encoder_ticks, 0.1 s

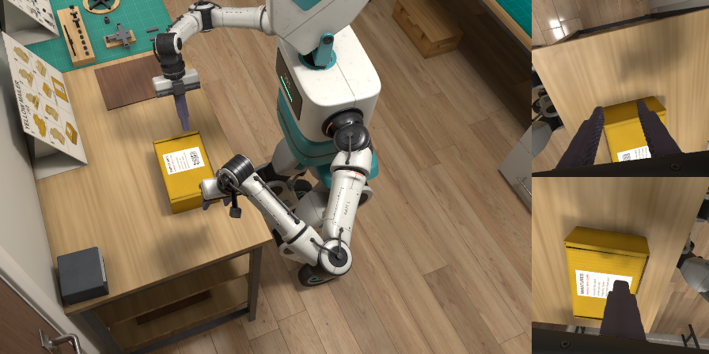R joints 67 39 -53 108 91 -94 -28, 431 -86 145, -1 42 -91, -100 -3 0, 0. L joints 69 60 -53 123 90 -93 -30, 414 206 152, 18 -25 -95, 98 3 17, 50. Torso joints 314. Base. Camera 552 903 1424, -20 -49 -85, -95 30 5
2809,2489,1447,3280,3085,978,1734,0,2829,2734,1449,3450,3072,988,1708,50,314,0,0,2048

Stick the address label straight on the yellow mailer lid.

2796,2574,1490,3274,3133,955,1657,40,2829,2734,1448,3450,3071,987,1708,50,315,0,0,2048
